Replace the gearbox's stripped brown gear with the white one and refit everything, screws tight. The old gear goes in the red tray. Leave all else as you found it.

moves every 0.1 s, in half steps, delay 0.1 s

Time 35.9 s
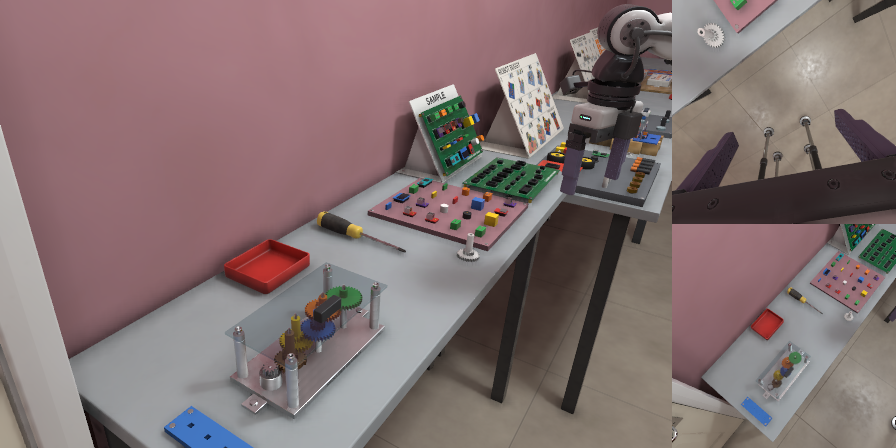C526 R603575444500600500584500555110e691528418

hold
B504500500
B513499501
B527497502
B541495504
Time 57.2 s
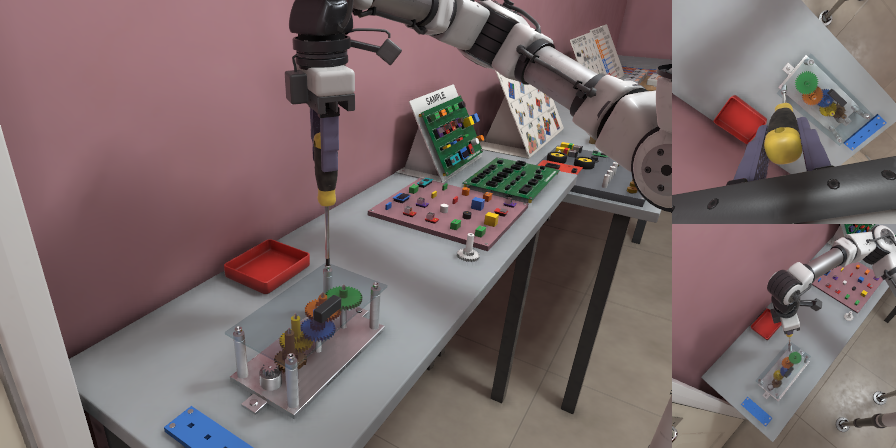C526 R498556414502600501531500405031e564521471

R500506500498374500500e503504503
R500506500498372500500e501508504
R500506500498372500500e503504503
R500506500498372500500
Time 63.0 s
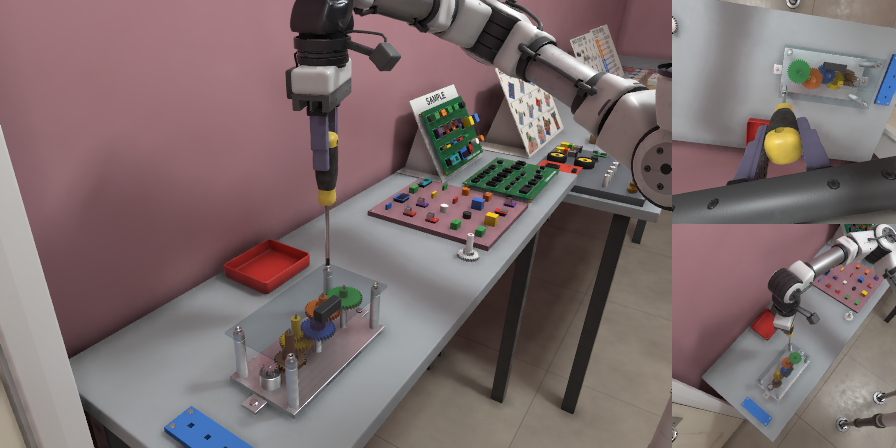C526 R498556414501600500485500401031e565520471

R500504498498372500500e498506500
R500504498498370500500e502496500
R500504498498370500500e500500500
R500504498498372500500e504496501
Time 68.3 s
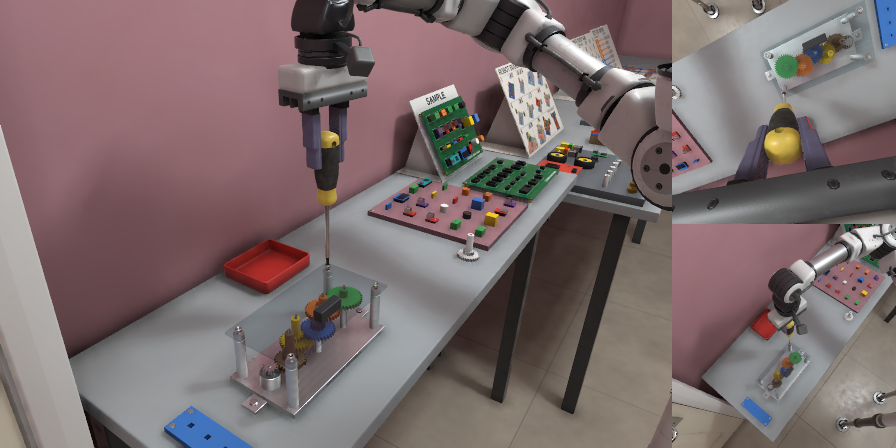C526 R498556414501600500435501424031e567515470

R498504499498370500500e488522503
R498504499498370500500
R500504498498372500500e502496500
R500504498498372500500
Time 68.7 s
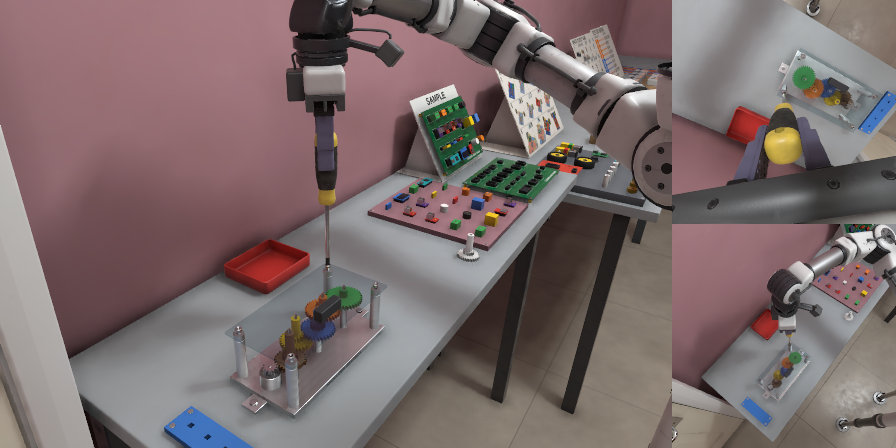C526 R498556414502600501518500402031e564521471

R500504498498372500500e504498501
R500504498498370500500e500504502
R500504498498370500500e507494502
R501504498498372500500e503506505
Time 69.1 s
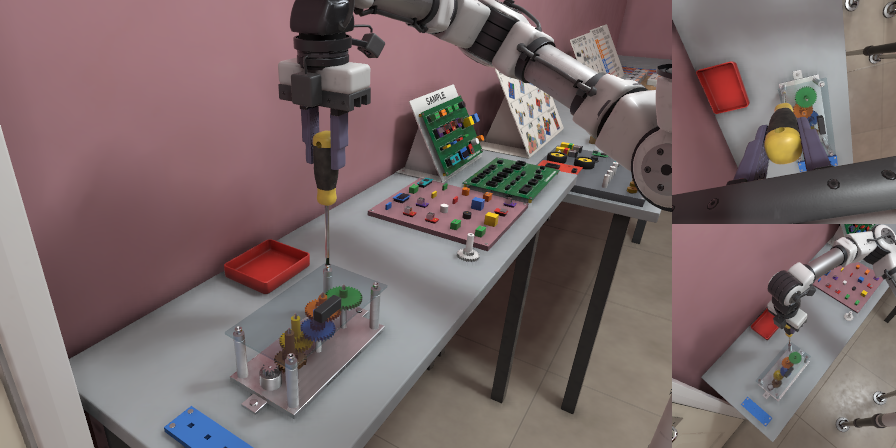C526 R498556414501600502581500441031e564521471

R502504500498372500500e507498504
R502504500496372501500e505504505
R500504500496370499500e503508505
R500504500498370499500e503506503
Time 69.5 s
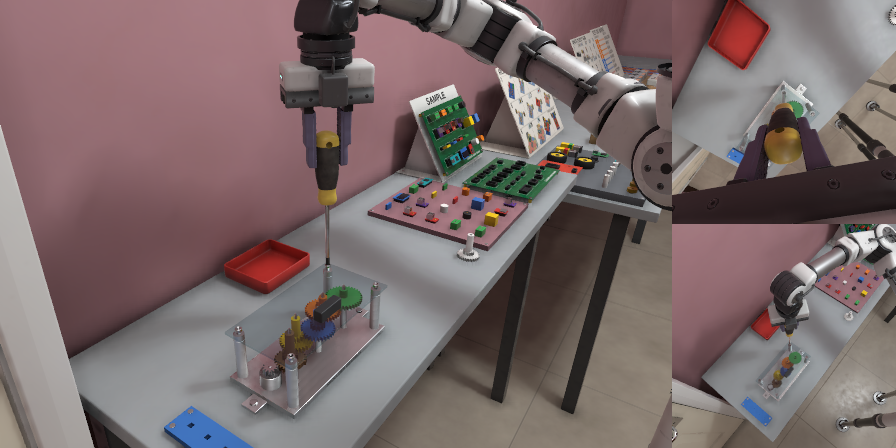C526 R499556414500600502594500535031e565520471

R500504500498370500500e503506503
R502504500498372500500e505504505
R502504500498372500500e503504503
R500504500498372499500e505500503
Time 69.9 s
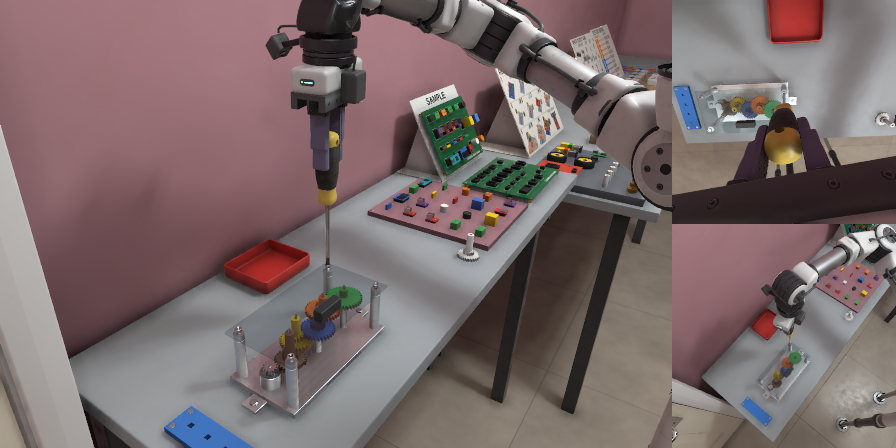C526 R499556414499600501532499595031e565521472

R500504502498370499500
R500500502498400499500
R500492500
R500488498500518500500
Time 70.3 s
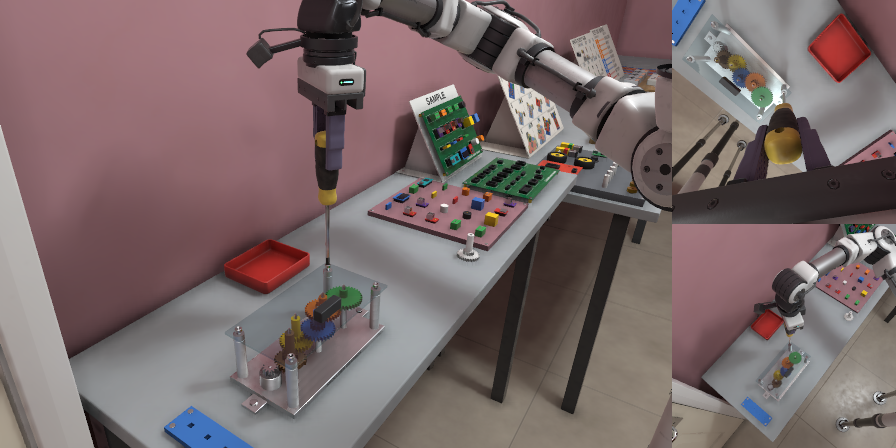C526 R499556414499600500459500591031e565523472

R501488498500576500500
R500494498500612500500
R500498498500624500500
R500500498500626500500e512464491
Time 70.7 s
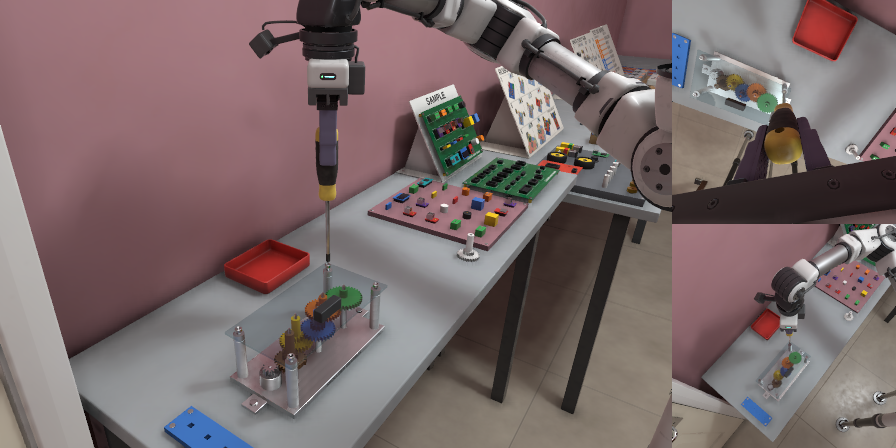C526 R499554414499600500511500599031e566519471

R500500498500626500500
R498500499500626500500e504480493
R498498500502626500500e502482493
R498500499502626501500e497498497
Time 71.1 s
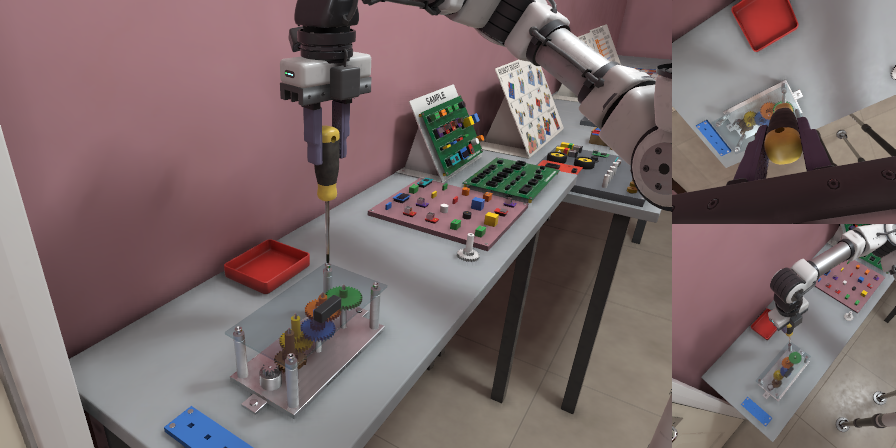C526 R499554413500600501583500556031e569512470

R498498500502626501500e499494496
R498500500500626502500e496506499
R498498500500626500500e501494498
R498500500500626500500e498502500
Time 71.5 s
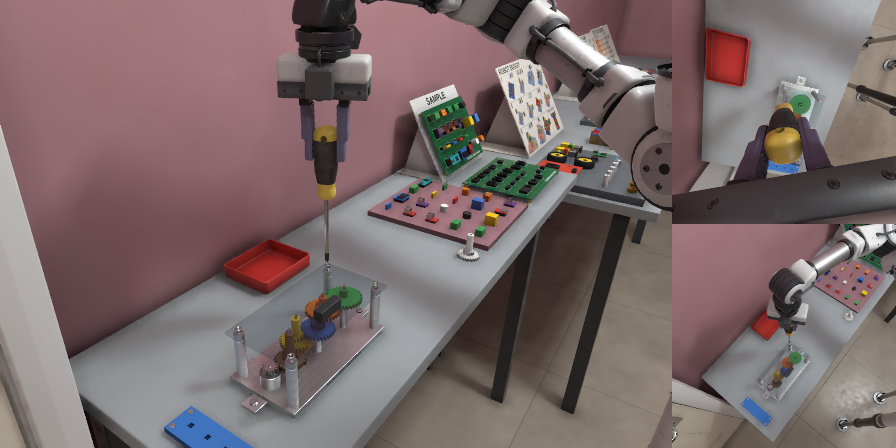C526 R498554414500600501596500473031e568511469

R499498502500626500500e498500500
R499500502500626500500e499504502
R499502502502626500500e499506502
R500500502502626500500e502500500
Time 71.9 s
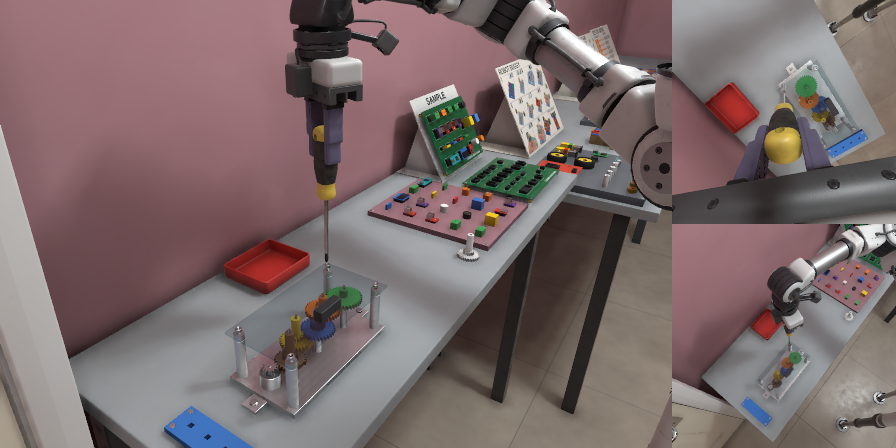C526 R498554414501600500542500409031e568512469

R500500502502626500500e502500501
R503498503502626500500e506494500
R502500501502626500500e507496502
R502500501502626501500e503504503
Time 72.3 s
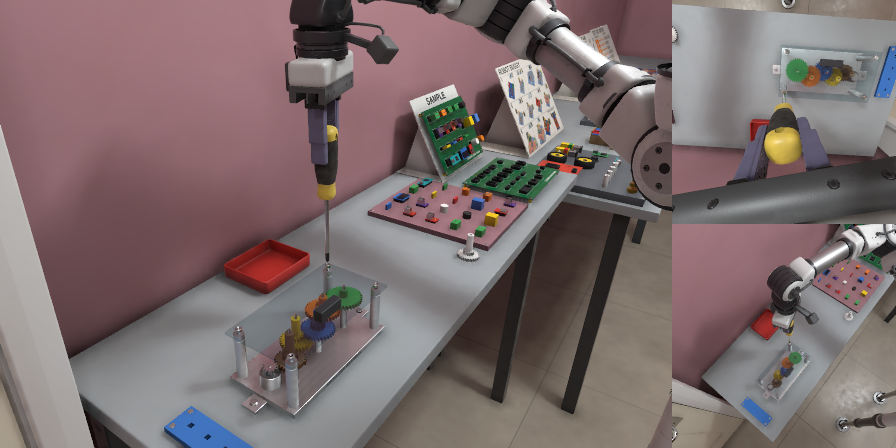C526 R498554414502600500457500409031e568512469

R500500500500626502500e503506505
R500500500500600500500e498514507
R500500500500554500500
hold
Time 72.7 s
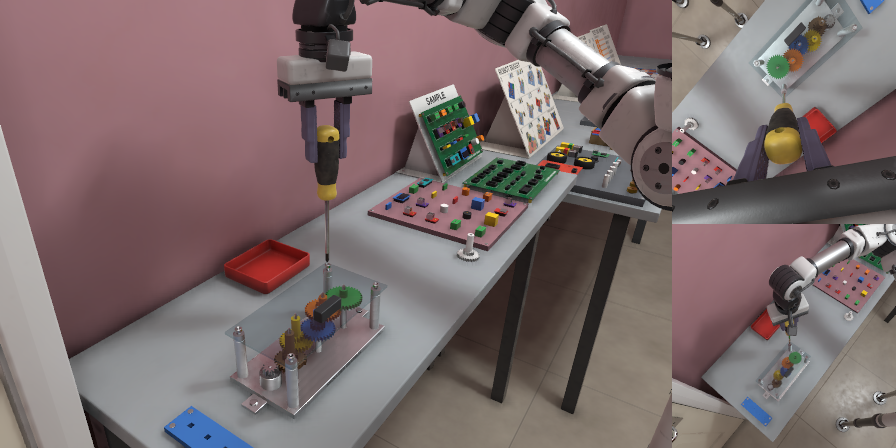C526 R498554414501600499407500463031e569512470

R500498500500502500500
hold
R500500500
R502504500
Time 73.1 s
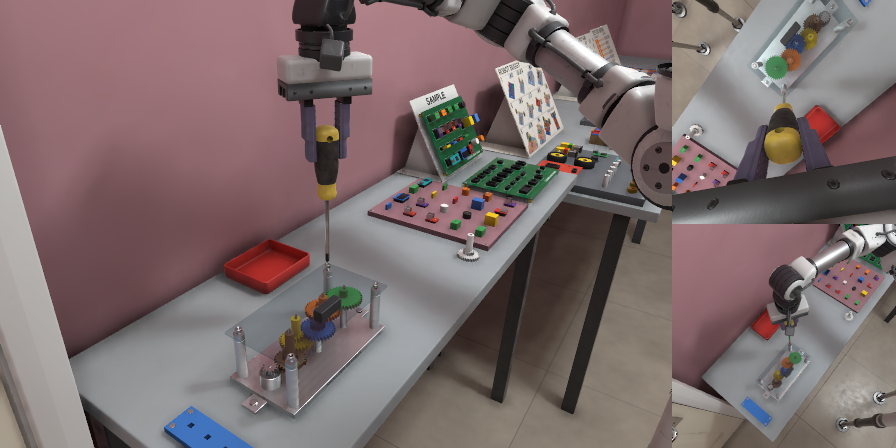C526 R498554414500600499406500466031e569513470

R502506500
R502510500
R500510500500492500500
R498508500500452500500
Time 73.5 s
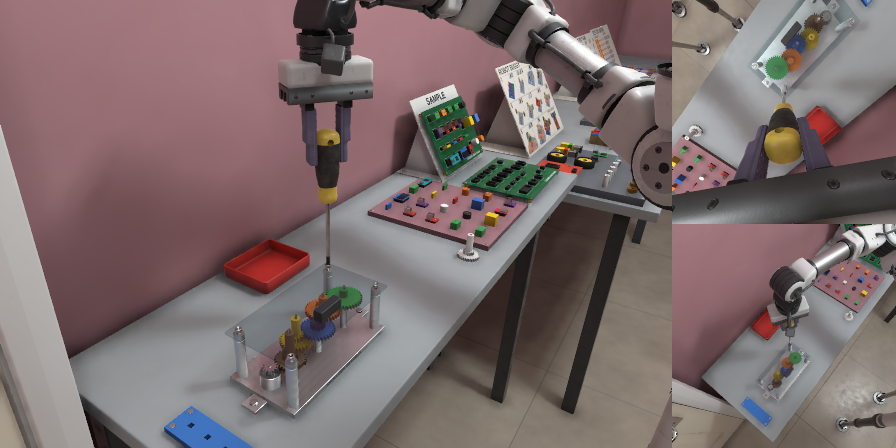C526 R498556414500600499406500466031e569513470

R498504499500406498500e479540505
R498504499500378500500
R498504499498372500500e484530502
R498504499498372500500e492514500
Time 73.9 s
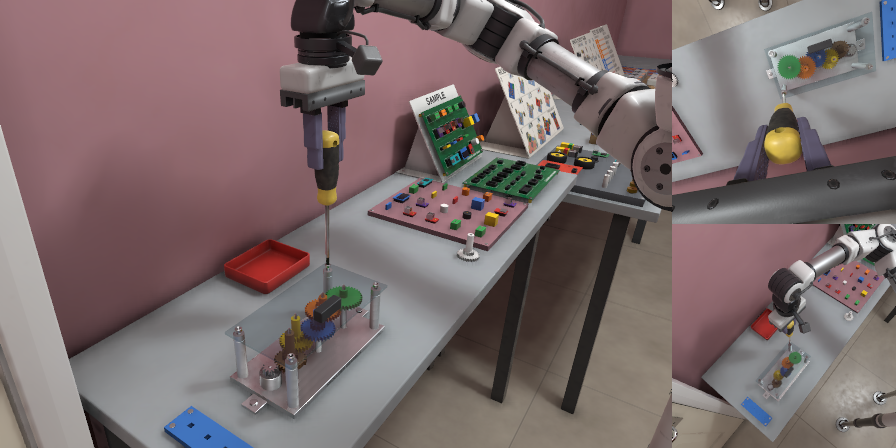C526 R498556414501600500444501417031e566519471

R498504499498372500500e498500499
R500504498498372500500e498502500
R500504498498372500500e502496500
R500504498498370500500e500502500
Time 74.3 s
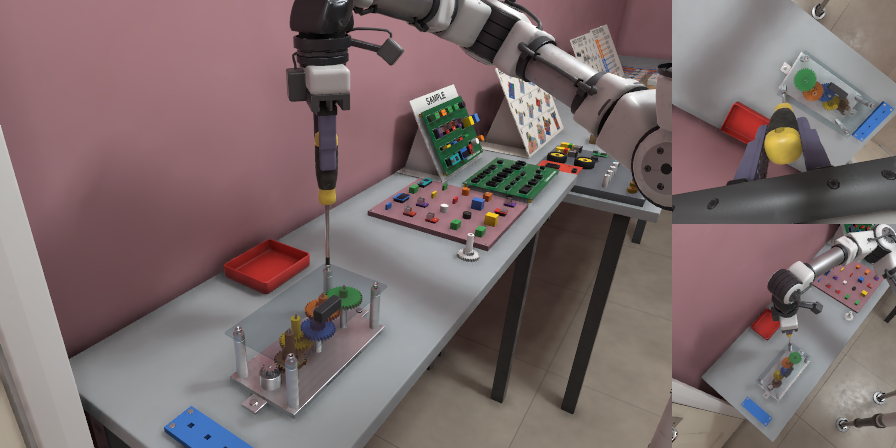C526 R498556414501600501528500404031e565520471

R500504498498370500500e498508500
R500504498498370500500e500504502
R501504498498372500500e500504502
R501504498498372499500e505498503
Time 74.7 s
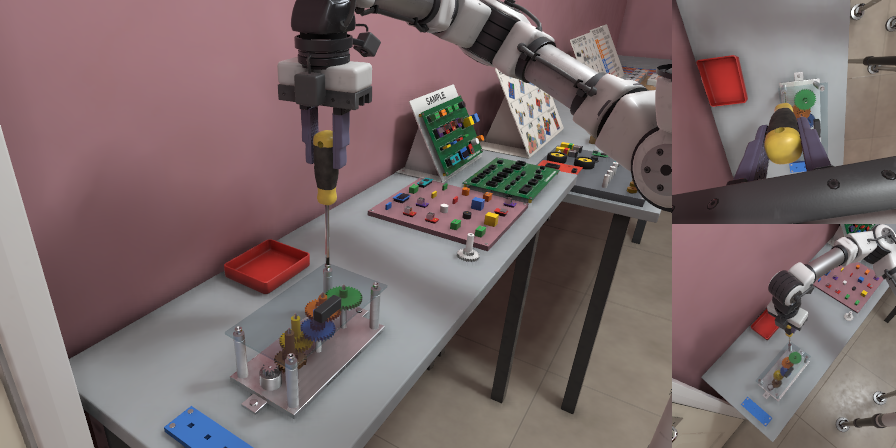C526 R498556414501600502592500461031e564520471

R502504500498372499500
R502504500496370499500e505504505
R502504500496370499500
R502504500498372499500e507498504
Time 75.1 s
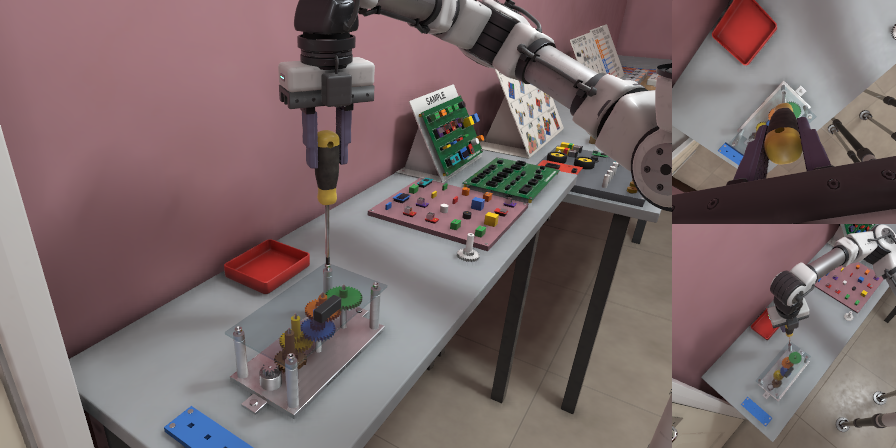C526 R499556414499600502589500546031e565521471

R500504500498372499500e503504503
R500504500498372499500e509494504
R500504500498370499500
R500504502498370499500e495522505
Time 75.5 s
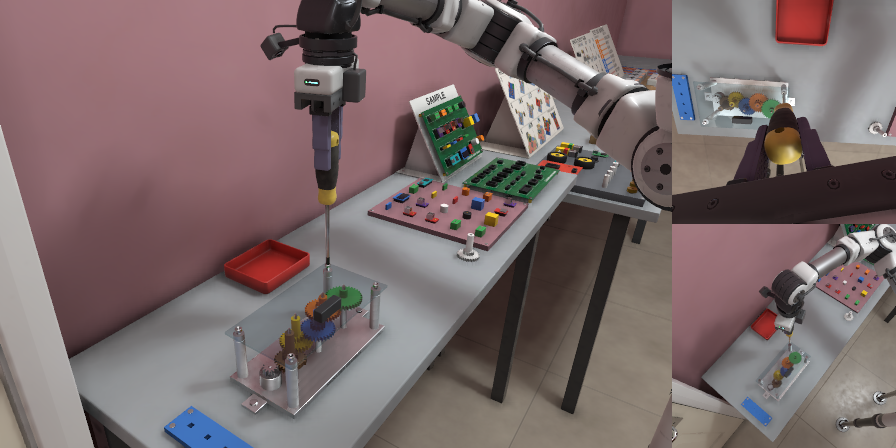C526 R499556414499600501532499595031e565521472

R500502502498380499500e501508504
R500496502498426499500
R502490500500484500500
R501488498500550500500e511470493
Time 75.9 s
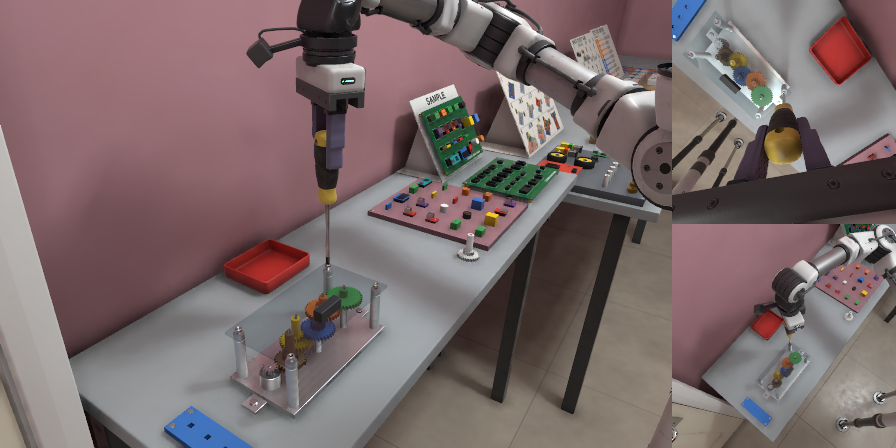C526 R499556414499600500458500591031e566522472

R500490498500596500500
R500496498500622500500e512464491
R500498498500626500500
R500500498500626500500
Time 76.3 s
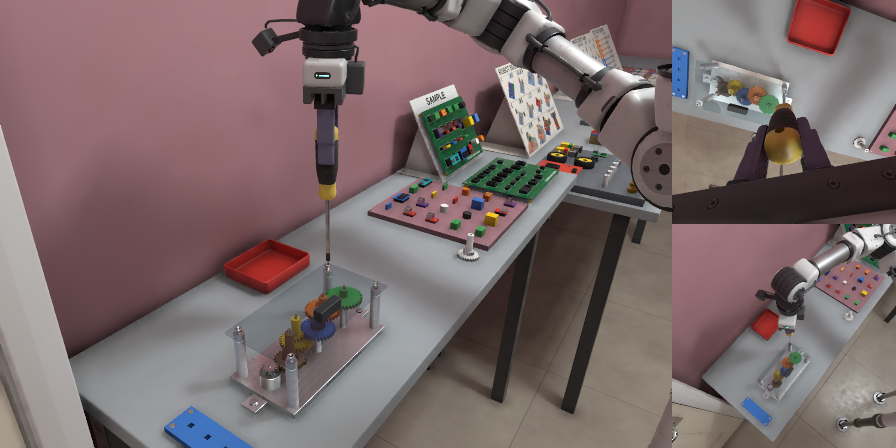C526 R499554414499600500522500598031e568516471

R498498499500626500500e504480493
R498500499502626500500e495500497
R498500499500626500500e494504500
R498500500502626501500e498498499
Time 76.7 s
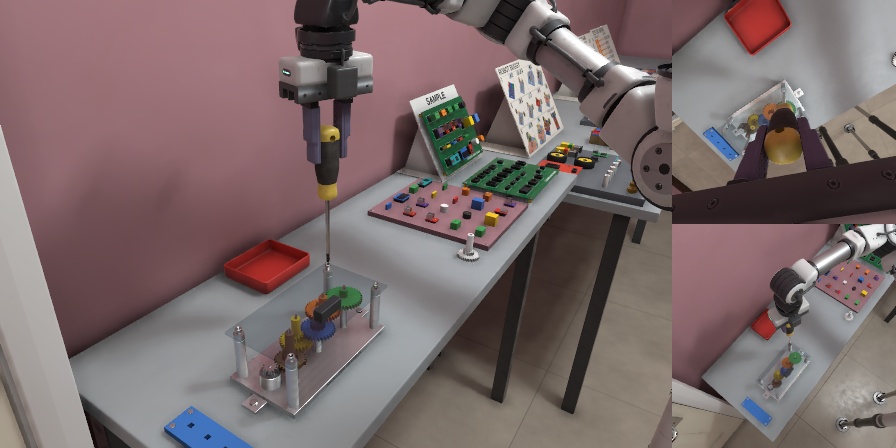C526 R498554413500600501588500547031e569512469

R498498500502626501500e499494496
R498500500502626500500e496504499
R498500500500626500500e500498498
R499500502500626502500e500500500
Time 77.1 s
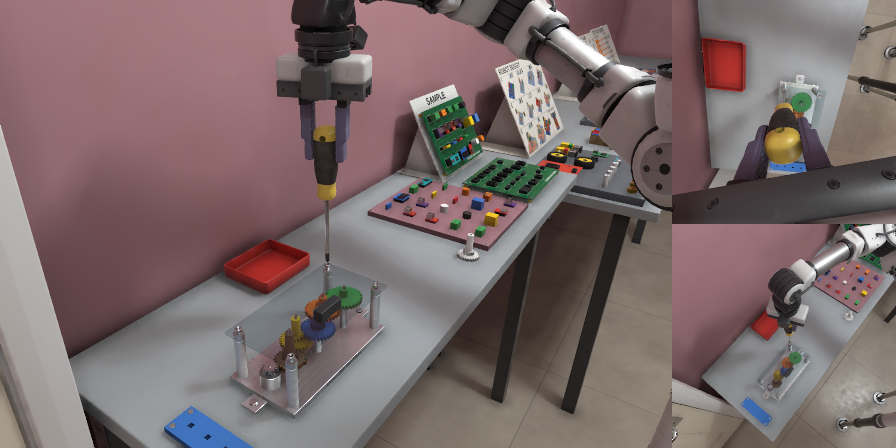C526 R498554413501600501593500463031e568512469

R499500502502626501500e504494499
R499500502500626500500e499506502
R500500502500626500500e500502502
R500500502500626500500e500504502
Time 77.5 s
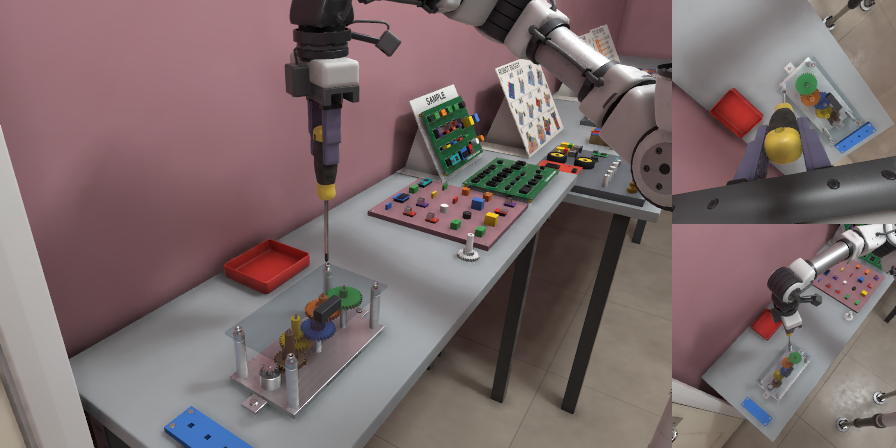C526 R498554414501600500531500405031e568511469

R502498501502626500500e504494499
R500500502502626500500e504498501
R500500502502626500500e506494500
R502500501500626500500e501506504
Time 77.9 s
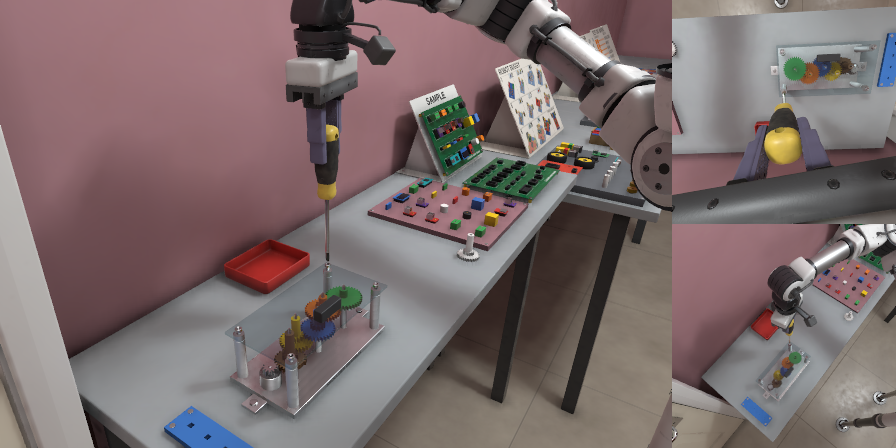C526 R498554414501600500448500415031e569511469

R502498500500618500500e505500503
R502500500500578500500
R500500500
R500498502502506500500
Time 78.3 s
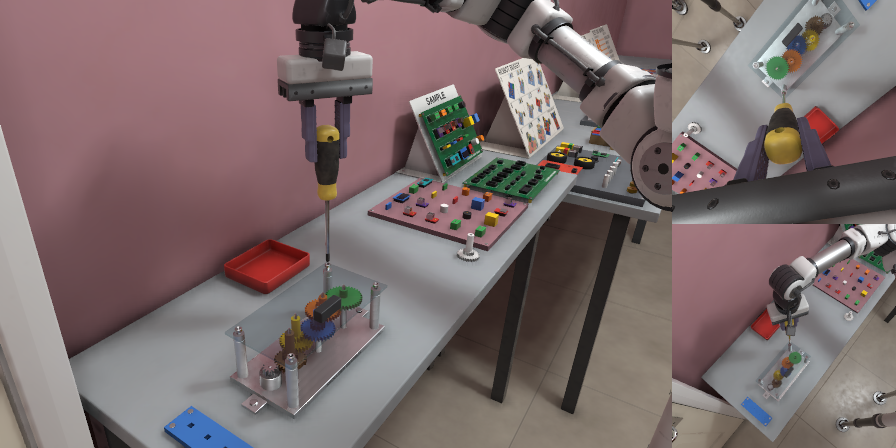C526 R498554414501600498406500465031e570511470

hold
R500500500
R500502500
R500506500
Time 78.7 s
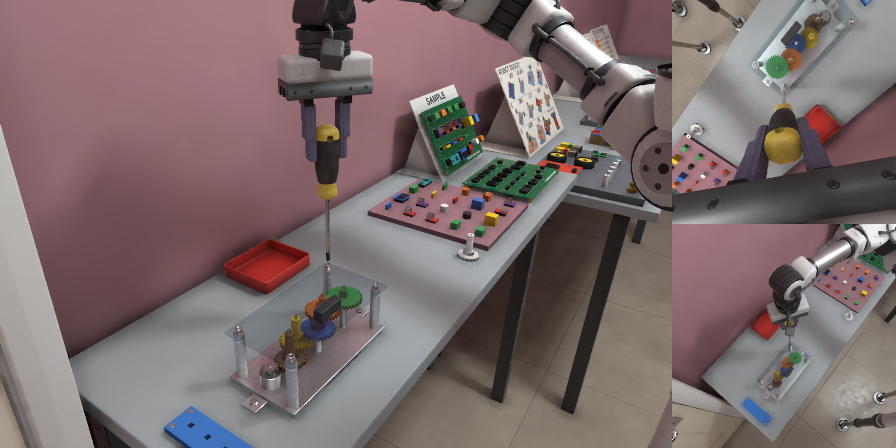C526 R498554414501600499406500466031e570510469

R498508500
R498510500
R500508500498474500500
R500506500498428500500e486536510
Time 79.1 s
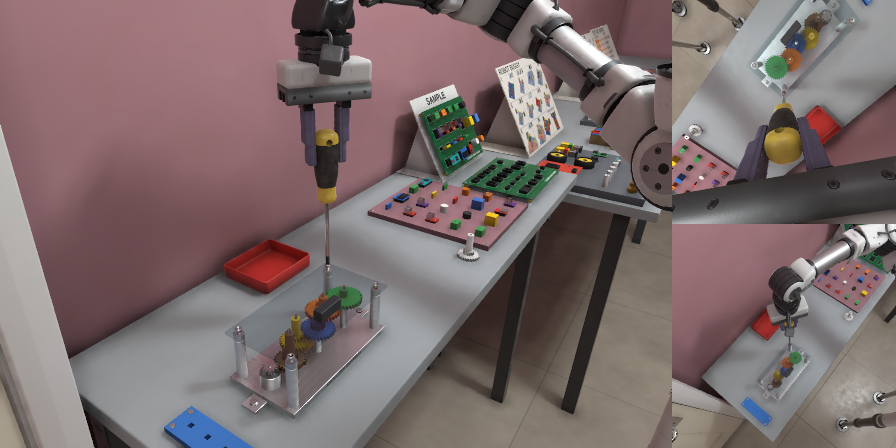C526 R498556415501600499406500465031e570511469

R500504498500390500500
R498504499500374500500
R498504499500372500500
R498504500498372500500e490518502
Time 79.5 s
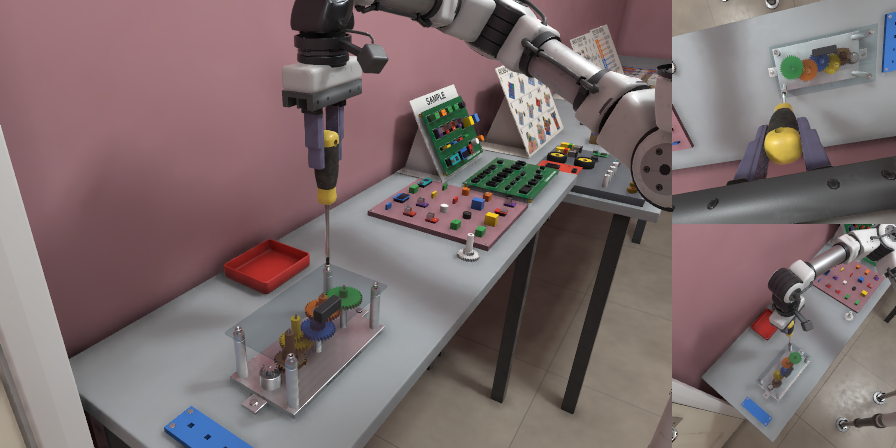C526 R498556414501600500454500411031e566518471

R500504498498372500500
R500504498498372500500e500498500
R500504498500370500500
R500504498498370500500e504494499
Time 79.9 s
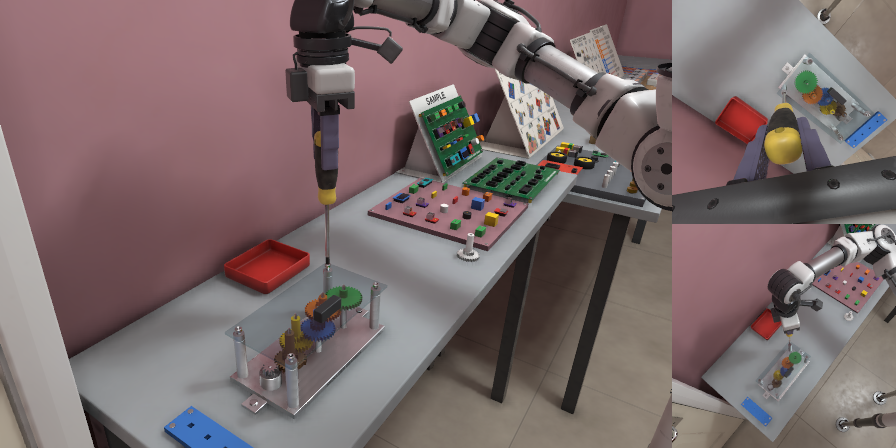C526 R498556414501600501528500404031e564521471

R500504498498372500500
R500504498498372500500e506492500
R501504498498372500500
R502504500498372500500e507498504
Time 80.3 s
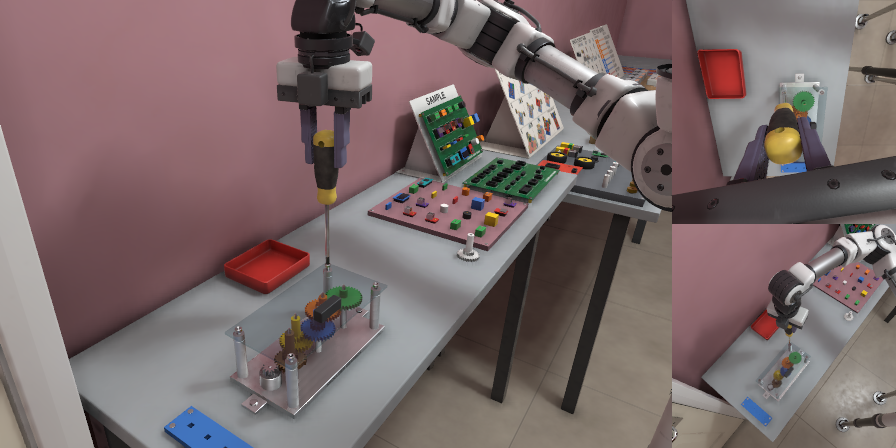C526 R498556414501600502596500471031e564521471

R502504500498372500500e503506503
R500504500498372499500e507496502
R502504500498372500500e503504503
R502504500498372500500e507498504
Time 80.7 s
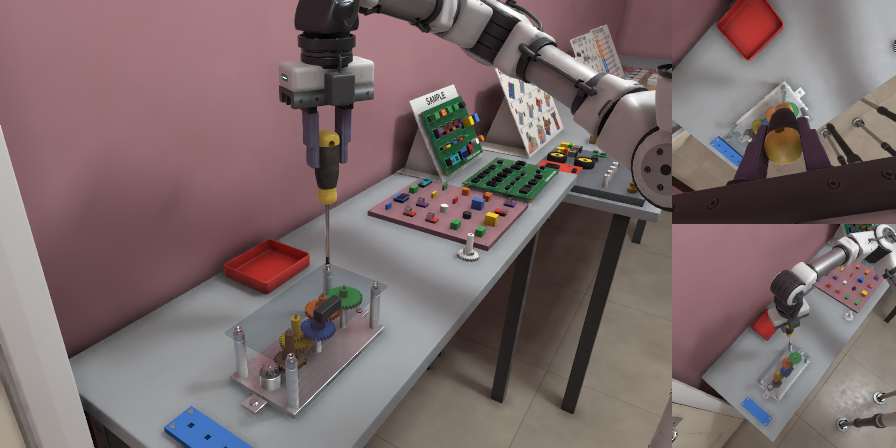C526 R499556414500600502583499555031e565521471

R502504500498370500500e503508505
R500504500498370499500e505500503
R500504500498372499500e500506502
R500504502498372499500
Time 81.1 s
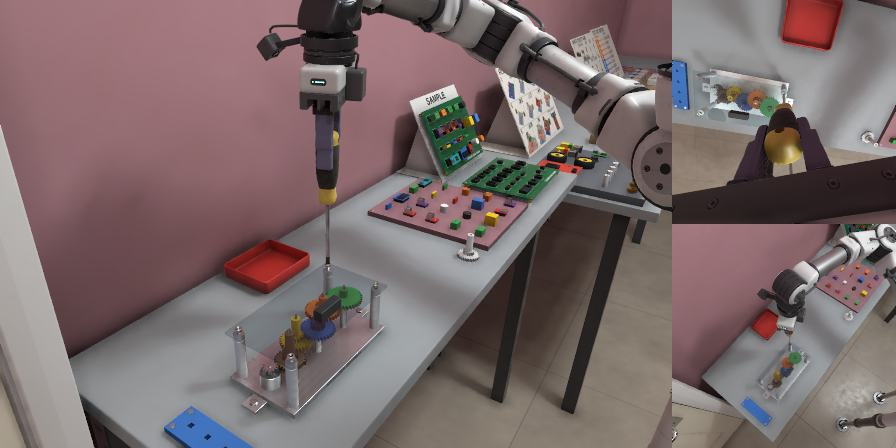C526 R499556414499600501510499599031e566521472

R500500500498402499500
R500492500
R500488498500518500500
R501488498500576500500
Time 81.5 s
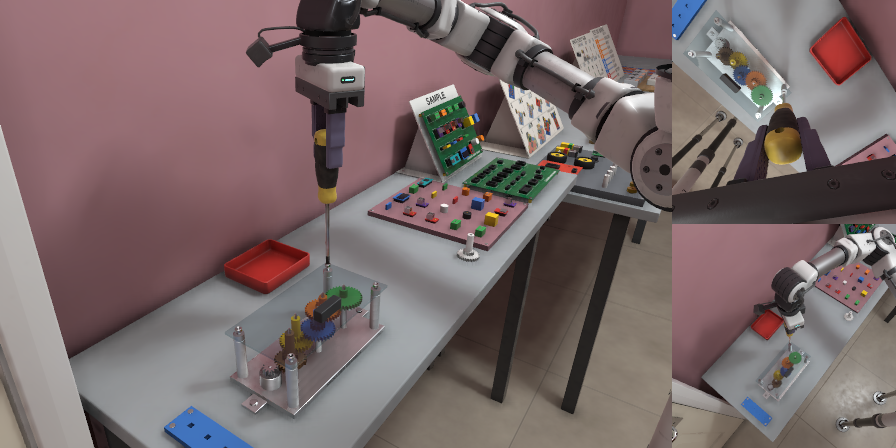C526 R499555414499600499459500591031e565524472

R500494498500612500500
R500498498500624500500
R500500498500626500500e515462492
R500498498500626500500
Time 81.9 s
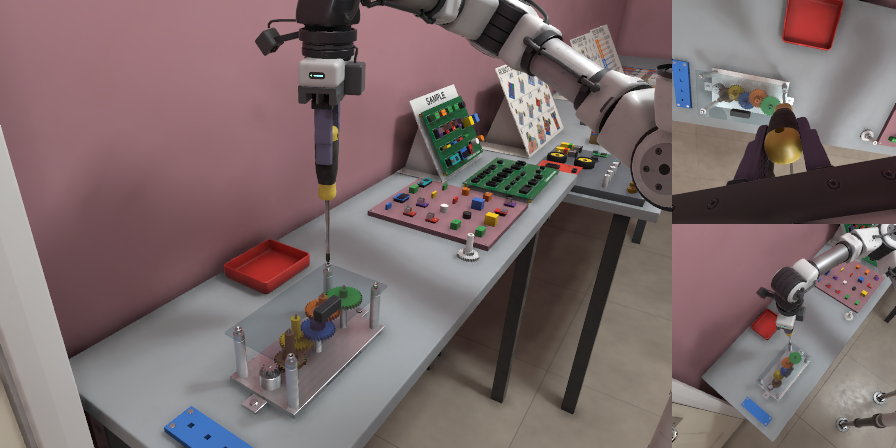C526 R499554414499600500532500595031e567517471

R498500500502626500500e508474492
R498500500502626500500e502484493
R498500499502626501500e493504498
R498498499500626502500
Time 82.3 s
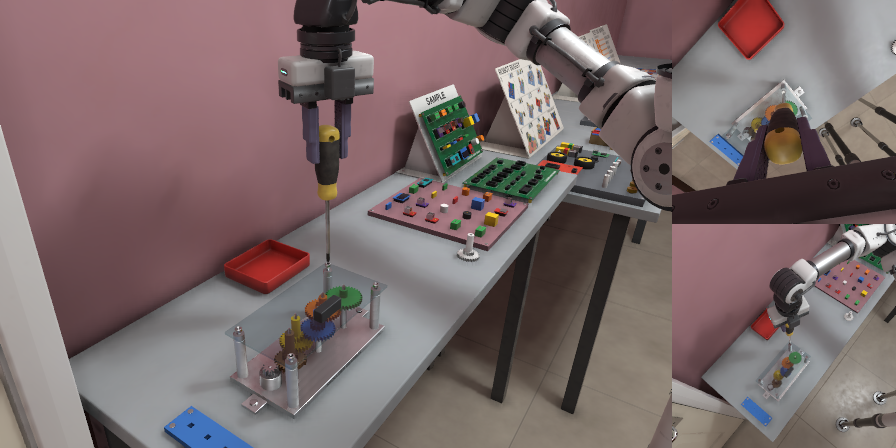C526 R499554414500600501588499547031e569512469

R498500500500626502500e498502499
R499498502500626500500e500496498
R498500500500626500500e494508501
R499500502502626500500e501492498
